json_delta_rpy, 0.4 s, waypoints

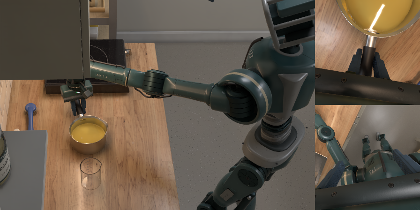R 284 51 566, 0 0 -100, 0 -100 0, 110. L 592 425 54, -13 7 -99, 48 88 0, 25. Camera -389 1318 1468, 40 -57 -72, -77 -63 7

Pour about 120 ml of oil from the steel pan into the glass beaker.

{"right": {"position": {"x": -0.3, "y": -0.2, "z": 0.0}}, "left": {"position": {"x": -15.8, "y": -22.2, "z": -0.2}, "rotation": {"roll": 0.1, "pitch": 0.3, "yaw": -14.8}, "grip": 0.00}}
